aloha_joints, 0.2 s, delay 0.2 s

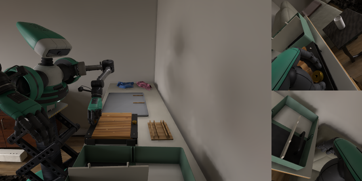R joints 17 65 44 105 71 -106 -2, 401 -524 297, -1 0 -100, 100 -2 -1, 96, tips 15 -12 123, 21 106 124, 4 106 125, -13 107 122, -28 104 102. L joints 105 31 -101 119 83 -44 11, 373 -82 107, 1 0 -100, -17 99 0, 31, tips 15 -24 124, 24 -69 125, 6 -69 125, -10 -42 61, -22 -40 55. Torso joints 204. Base. Camera 767 -884 566, -17 94 -30, 98 18 0
[1.830, 0.537, -1.763, 2.072, 1.441, -0.767, 0.185, 0.32, 0.015, -0.024, 0.124, 0.024, -0.069, 0.125, 0.006, -0.069, 0.125, -0.010, -0.042, 0.061, -0.022, -0.040, 0.055, 0.296, 1.133, 0.769, 1.839, 1.239, -1.857, -0.036, 1.00, 0.015, -0.012, 0.123, 0.021, 0.106, 0.124, 0.004, 0.106, 0.125, -0.013, 0.107, 0.122, -0.028, 0.104, 0.102, 0.204, 0.000, 0.000, 0.000]

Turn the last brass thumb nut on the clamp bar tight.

[1.836, 0.576, -1.764, 2.170, 1.380, -0.779, 0.268, 0.31, 0.015, -0.024, 0.124, 0.024, -0.069, 0.125, 0.006, -0.069, 0.125, -0.010, -0.040, 0.065, -0.021, -0.038, 0.058, 0.296, 1.133, 0.769, 1.840, 1.239, -1.857, -0.036, 1.00, 0.015, -0.012, 0.123, 0.021, 0.106, 0.124, 0.004, 0.106, 0.125, -0.013, 0.107, 0.122, -0.028, 0.104, 0.102, 0.204, 0.000, 0.000, 0.000]
